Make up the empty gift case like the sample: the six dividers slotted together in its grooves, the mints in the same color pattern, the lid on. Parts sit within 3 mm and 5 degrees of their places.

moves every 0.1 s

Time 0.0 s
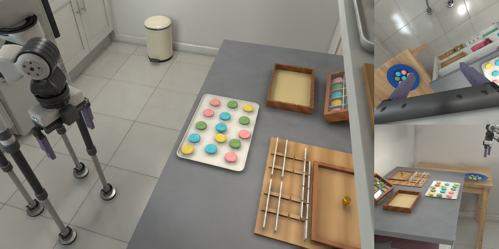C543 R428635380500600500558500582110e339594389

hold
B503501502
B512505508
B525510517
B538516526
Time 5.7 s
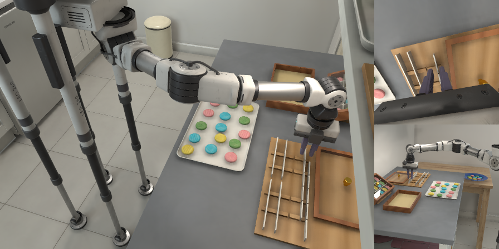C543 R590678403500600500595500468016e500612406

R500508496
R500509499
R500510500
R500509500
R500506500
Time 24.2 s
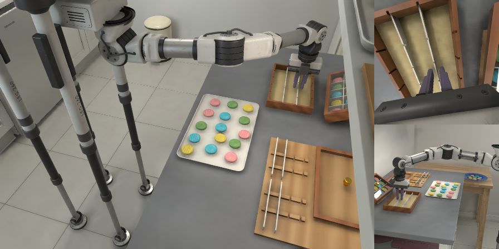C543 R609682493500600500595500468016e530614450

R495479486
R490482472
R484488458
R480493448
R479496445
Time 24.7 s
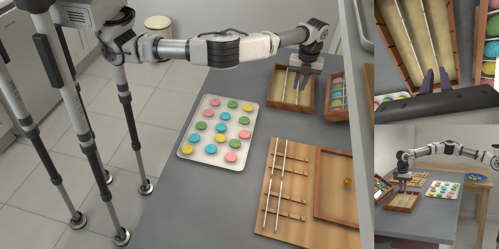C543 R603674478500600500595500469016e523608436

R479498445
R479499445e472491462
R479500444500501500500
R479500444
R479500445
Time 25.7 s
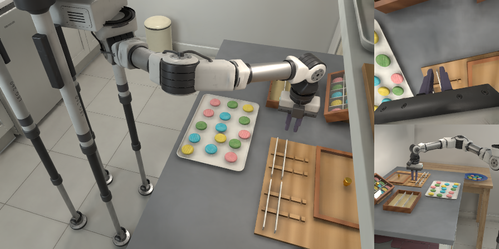C543 R582673423500600500595500468016e494604403

R481502448
R483504455
R488507468
R493509482
R497508493
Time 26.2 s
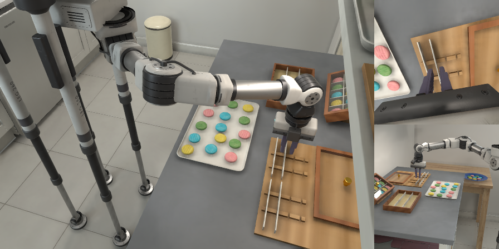C543 R574676403500600500595500468016e485606397

R499505498
R500502499
hold
R500500500
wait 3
R500504501
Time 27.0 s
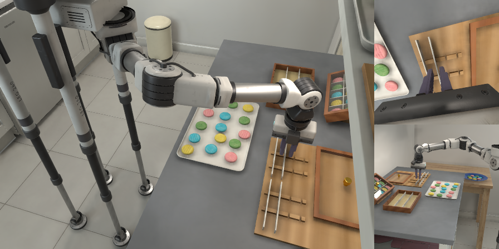C543 R574677403500600500595500468016e484607397

R500508501
R500511501
R501510501
R500510500
R500509500
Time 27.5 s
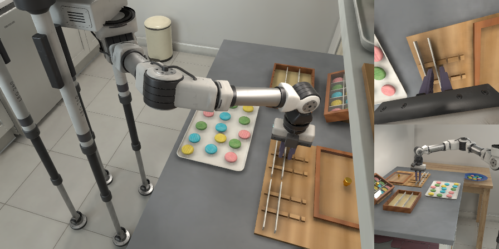C543 R574682403500600500595500468016e485609397

R500506500
hold
R500500500
R500500500500500500484
hold
R500500500
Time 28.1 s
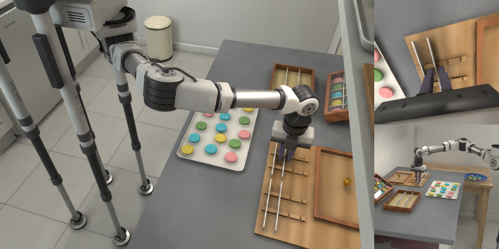C543 R574683403500600500595500468009e485610397

hold
R500499500
R500491500
R500482501500501500500
R502477508500505500500
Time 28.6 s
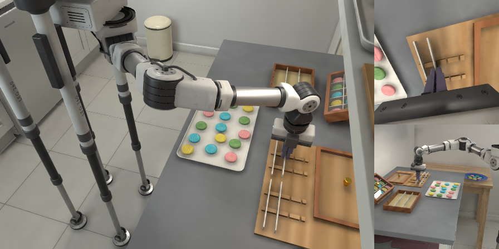C543 R574680403500600500595500467002e485608397

R505477517500509500500
R509482527500513500500
R511488533500516500500
R513493541500518500500
R514496547500519500500
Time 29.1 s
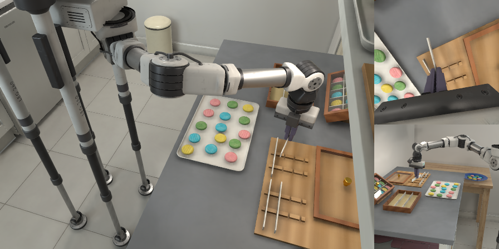C543 R579672417500600500585500447002e490603401

R515498551500518500500
R516499551500517500500
R515499549500517500500
R514499545500518500500
R513500543501519500500
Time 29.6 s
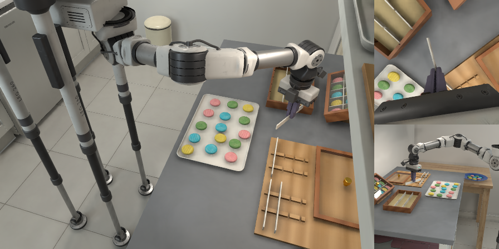C543 R586671441500600500564500423002e502600411

R513500543501519500500
R514500543500519500500
R514500543500519499500e523495527
R513500543500519499500
R513500543500519499500
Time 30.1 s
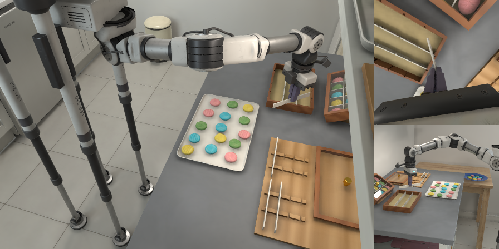C543 R593671463500600500536500407002e513599423

R513500543500519500500
R514500543500519500500
R513500543500519500500
R513500543500519500500
R513500543500519500500
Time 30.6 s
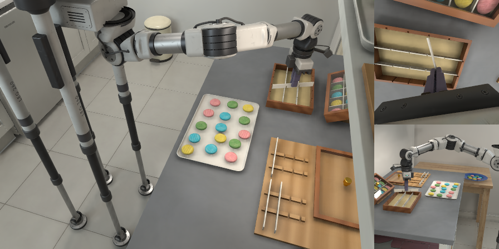C543 R600671484500600500503500400002e523600438

R514500544500519499500
R515501547500518499500
R515502548500516499500
R514505545500514500500
R511507537500511500500
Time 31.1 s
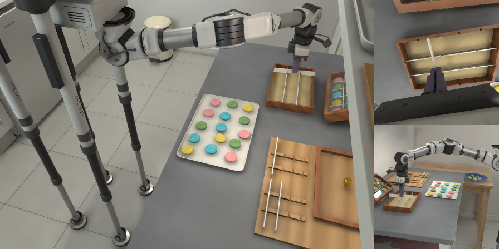C543 R607672507500600500474500403002e531604459

R507509522500507500500
R503509509
R501506501
R500504500
hold
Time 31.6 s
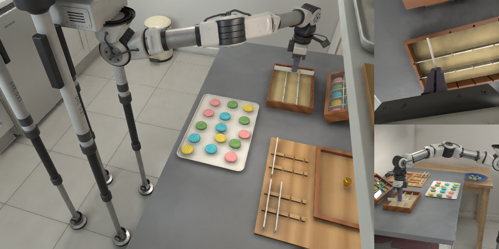C543 R609675513500600500468500405002e532607465

hold
hold
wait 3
R501500500
R502501500499500500500
R501504501
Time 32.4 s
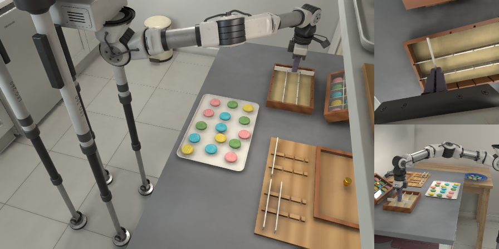C543 R609676513500600500468500405002e532608465

R501506501
R500507500
R500506500
R500506500
R500506500
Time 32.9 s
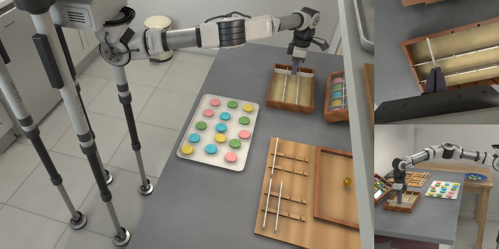C543 R609679513500600499468500405002e533609466

R500506500
R500506500
R500506500
R500506500
R500507500
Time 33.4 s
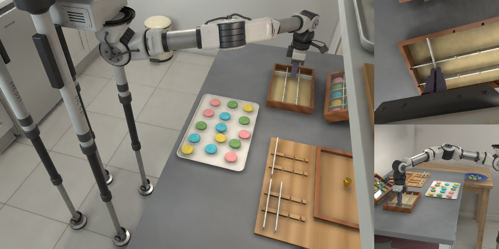C543 R609682513500600499468500405002e533611466

R500506500
hold
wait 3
R500500500500500500514
hold
hold
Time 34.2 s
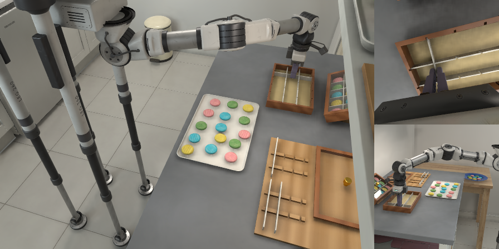C543 R609683513500600500468500405013e533611466

hold
hold
R500500500
R500496500
R500489500
R498482496500498500500
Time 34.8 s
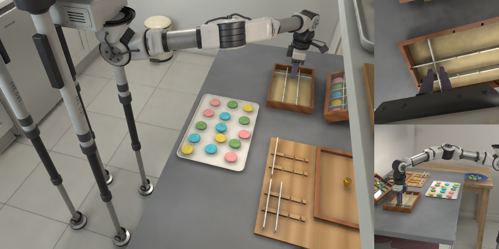C543 R609680513500600500468500405016e533611466

R495480488500495500500
R492483478500491500500
R489488469500486500500
R485493460500482501500
R482495453500481501500
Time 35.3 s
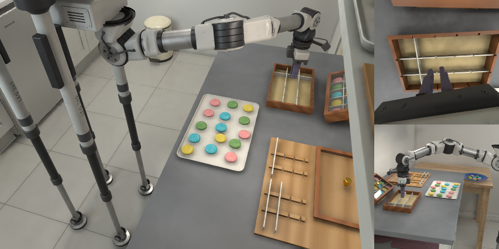C543 R604674499500600499490499401016e529604453

R481497451500482501500
R482498452500483500500
R482500455500483500500
R483500457500482500500
R484500458500481501500
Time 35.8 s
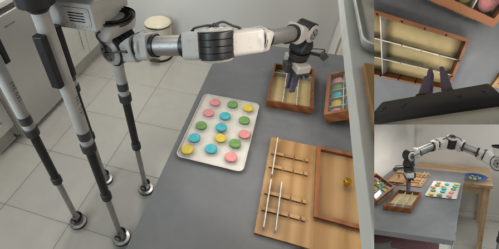C543 R595673476501600499520499402016e519600432

R484500458500481501500
R484500458500481501500
R484499458500481500500e476496472
R484500458500481500500e476496474
R484500458500481500500
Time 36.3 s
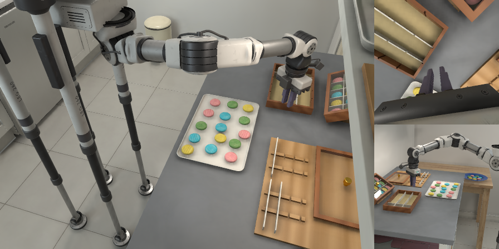C543 R587673455501600499551499414016e508599417

R484500458500481501500
R484500458500481501500
R484500458500481500500
R484500458500481500500
R483500458500481500500
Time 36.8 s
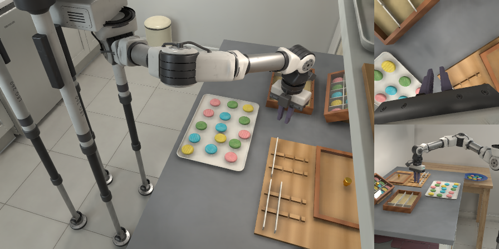C543 R578673434501600500576499436016e495599406

R484500458500481500500
R483501456500482500500
R482501453500483501500
R482503454500484501500
R484505459500486500500
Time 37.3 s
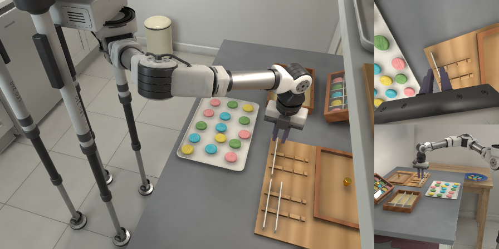C543 R570674412500600500592500461016e482602397

R489507470500490500500
R494508483500495500500
R498507494
R499505499
R500502500
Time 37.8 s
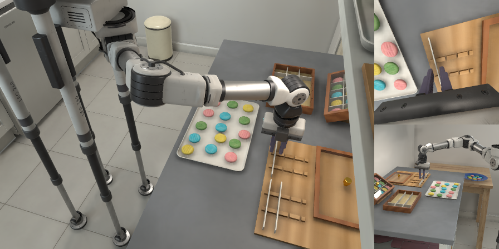C543 R567677405501600500594499467016e478604395

R500501500
hold
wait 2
R500504500
R500509500
R500511500
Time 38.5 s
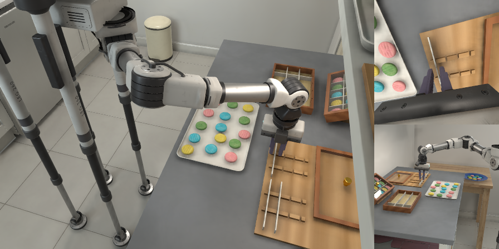C543 R567679405500600500594500467016e478605395

R501510501
R501510500
R500510500
hold
R500502500
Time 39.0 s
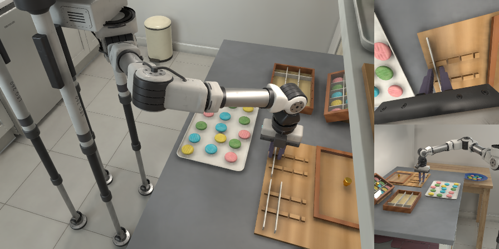C543 R567683405501600500594499467016e479608394

R500500500
R500500500500500500484
hold
hold
hold
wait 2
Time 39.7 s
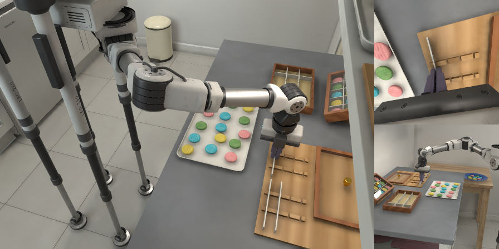C543 R567683405501600500594499467002e479608394

R500495500
R500487500
R501480504500502500500
R504477510500506500500
R508480518500511500500
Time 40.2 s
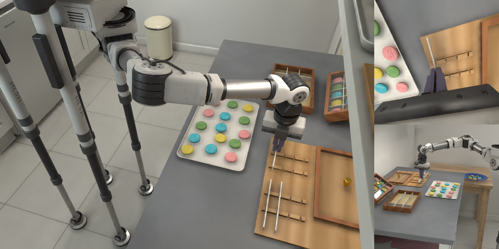C543 R568676408501600500593499462002e479604395

R510485524500515500500
R511492529500518500500
R513494534500519500500
R515496540500519500500
R518497546500518500500
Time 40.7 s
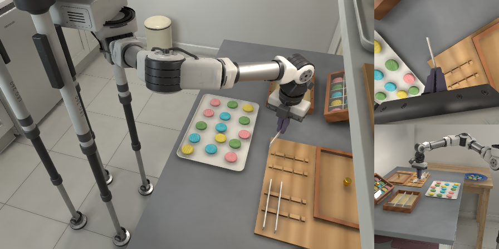C543 R575672424501600500577499436002e487600400

R519498548500518500500
R518499545500517500500
R516499541500517500500
R514500539501517500500
R514500538501518500500
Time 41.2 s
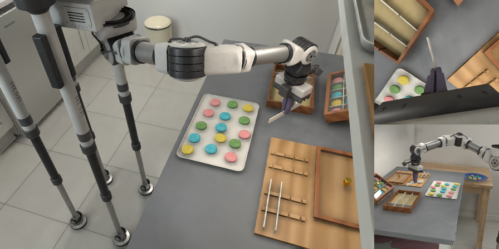C543 R583671446500600500554500416002e500598410

R515501537500519500500
R515500537500519500500
R515500537500519499500
R514500537500519499500
R514500537500519500500
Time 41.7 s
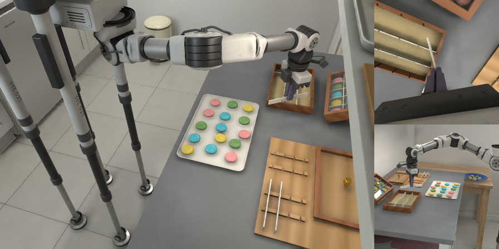C543 R591671464501600500524500403002e511598421

R514500537500519500500
R515500537500519500500
R515500537500518499500
R515500537500518500500e518501531
R515501539500518500500e518501534
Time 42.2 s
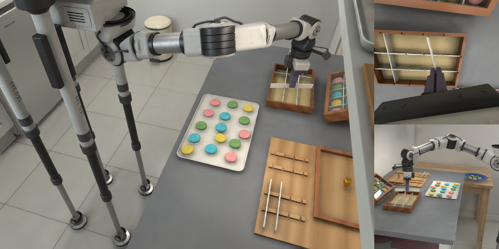C543 R597671481500600500495500400002e521599435

R517501543500518500500
R516503543500516499500
R515505539500514499500
R510507527500510499500
R505508514
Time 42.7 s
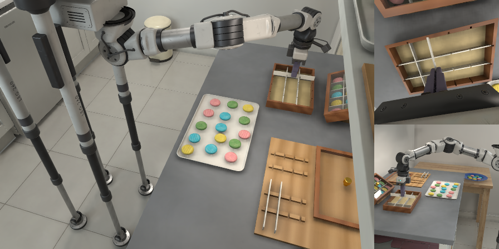C543 R605674501501600500468500405002e529602452

R502508504
R501506500
R500503500
hold
hold
hold
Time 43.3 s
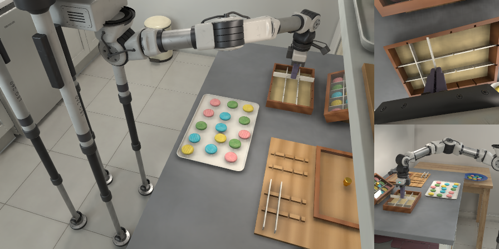C543 R605676501501600500468501405002e529603453

R500500500500500501500
R501501500499500501500
R501502500
R500504500
R500506499
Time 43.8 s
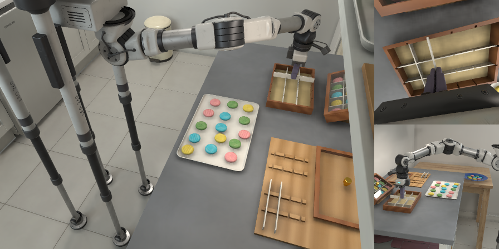C543 R605676501500600499469500405002e530604454

R500507499
R500507500
R500506500
R500506500
R500506500
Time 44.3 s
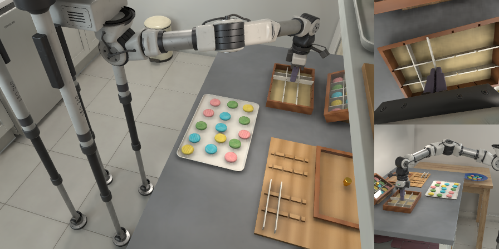C543 R605679501500600499468499405002e530606454

R500506500
R500506500
R500506500
R500506500
R500505500
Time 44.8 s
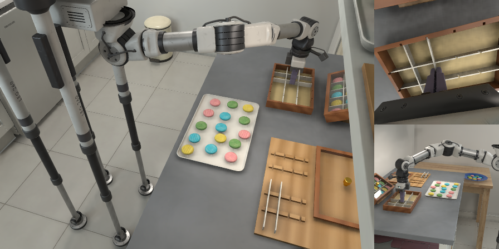C543 R605683501500600499468499405002e530607454

hold
hold
hold
R500500500500500500514
hold
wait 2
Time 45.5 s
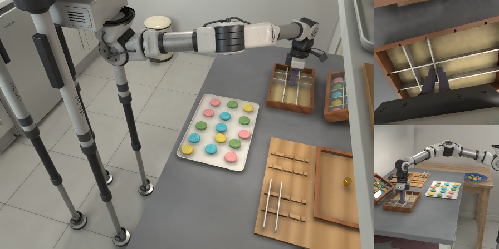C543 R605683501500600499468499405016e530607454

hold
hold
R500496500
R500489500
R498482496500499500500
R496480488500497500500
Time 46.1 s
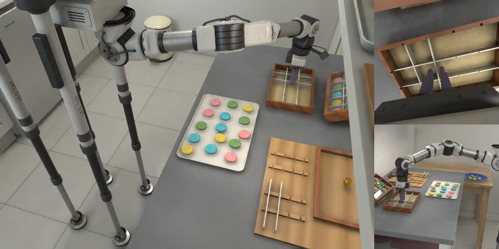C543 R605681501500600499468500405016e530606453

R493482476500493500500
R489487462500488500500
R485491452500485500500
R483495447500485501500
R483498447500485501500
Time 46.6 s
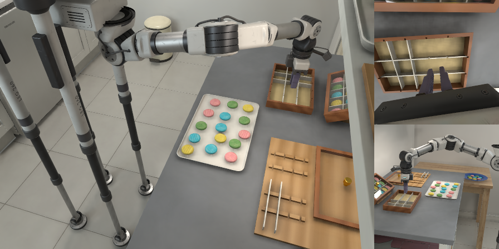C543 R599673482501600499488499401016e522600437

R483499446500484500500
R483500446500483500500
R483500446500482501500
R483500447500482501500
R483500446500481500500
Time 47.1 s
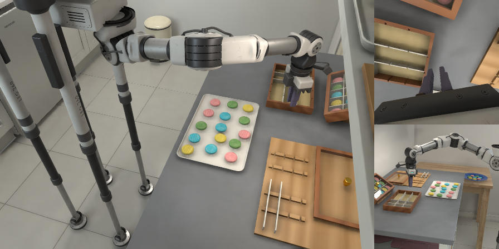C543 R591673455500600499517499402016e509598419

R483500446500481500500
R483500446500481500500
R483500447500481501500
R483500446500481501500
R483500446500481500500
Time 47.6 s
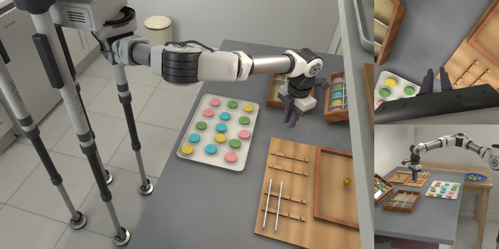C543 R582673428500600500548499413016e495600406

R483500445500482500500
R483500446500482500500
R483500446500481500500
R483501447500481500500
R483501446500481500500
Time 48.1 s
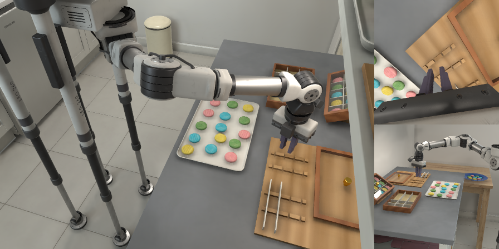C543 R573673401501600500574499432016e483603397

R483500446500481500500
R483500446500481501500
R483500446499482501500
R484501447499484500500
R485503451500487500500
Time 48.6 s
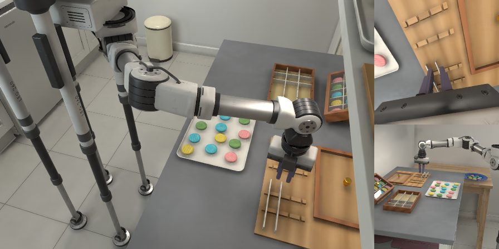C543 R564673374500600500591500458016e476607393

R487506458500490500500
R491508470500494500500
R495509484499497500500
R498507494
hold
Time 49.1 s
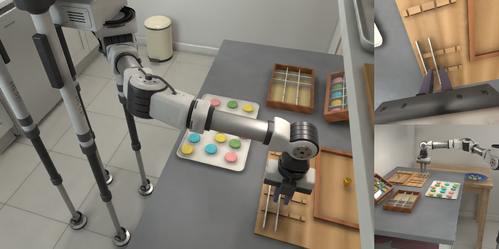C543 R560677361500600500595500468016e475611392

R500502499
hold
hold
hold
R500503500
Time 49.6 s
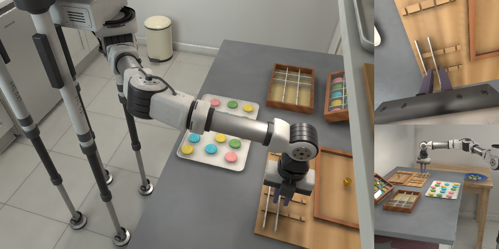C543 R560677361500600500595499467016e475611392

R500507500
R500510501
R500510501
R500510500
R500510500
